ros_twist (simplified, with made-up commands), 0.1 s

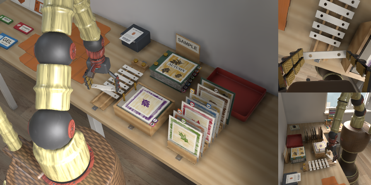R 468 262 869, 0 1 -100, 37 -93 0, 119. Base. Camera -253 -620 2075, 49 45 -75, 61 -79 -8

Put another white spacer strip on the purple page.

twist: {linear: {x: 0.009, y: -0.027, z: 0.084}, angular: {x: 0.00, y: 0.00, z: 0.69}}
gripper: {position: 0.110}
cmd_vel: {linear: {x: 0.000, y: 0.000}, angular: {z: 0.00}}
